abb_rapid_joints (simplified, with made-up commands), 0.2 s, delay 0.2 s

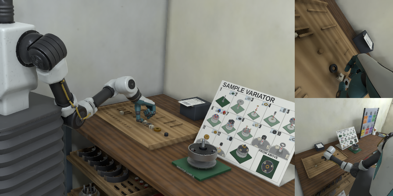R joints 26 -10 78 -28 -67 10, 583 -214 25, -1 -21 -98, 98 -17 3, 17, tips 17 25 107, 17 69 107, 7 44 74, -10 40 66, -21 39 60. Torso joints 398. Base. Camera -961 -1199 761, 80 51 -32, 55 -84 4
MoveAbsJ [25.9,-9.8,77.7,-27.7,-67.2,9.7], v10, fine, tool0;
g_MoveTo 16.9;
Set_thumb [16.7,24.8,106.6];
Set_index [17.1,69.5,107.3];
Set_middle [6.5,43.8,73.9];
Set_ring [-9.8,40.1,65.9];
Set_little [-21.3,39.1,59.7];
Set_torso [398.4];
Set_base [0.0,0.0,0.0];

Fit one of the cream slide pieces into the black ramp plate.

MoveAbsJ [25.4,-9.4,75.6,-27.9,-64.8,10.8], v50, fine, tool0;
g_MoveTo 8.0;
Set_thumb [17.7,29.8,106.6];
Set_index [17.8,60.8,108.2];
Set_middle [6.6,43.8,74.0];
Set_little [-21.0,39.1,59.8];
Set_base [0.1,0.0,0.0];
